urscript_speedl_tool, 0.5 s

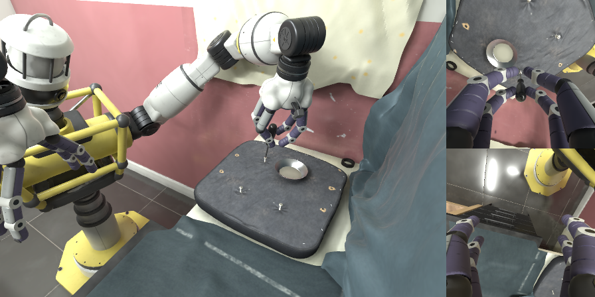R -445 454 445, 0 100 0, 24 0 97, 202, tips 29 -117 235, 29 116 235, -29 116 235, -29 -116 235. L 178 448 709, -3 98 21, -99 0 -13, 11, tips 29 19 235, 29 -18 235, -29 -22 235, -29 24 235. Camera 672, 0 58 82, 100 0 0

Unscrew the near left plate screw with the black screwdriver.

speedl(in_tool([0.000, 0.000, 0.000, 0.00, 0.00, 0.00]), a=5) # right
rq_move(0) # right
set_thumb([0.000, 0.000, 0.000]) # right
set_index([0.000, 0.000, 0.000]) # right
set_middle([0.000, 0.000, 0.000]) # right
set_ring([0.000, 0.000, 0.000]) # right
speedl(in_tool([-0.018, 0.040, 0.002, -0.05, -0.01, 1.68]), a=5) # left
rq_move(240) # left
set_thumb([0.000, 0.000, 0.000]) # left
set_index([0.000, 0.000, 0.000]) # left
set_middle([0.000, 0.000, 0.000]) # left
set_ring([0.000, 0.000, 0.000]) # left
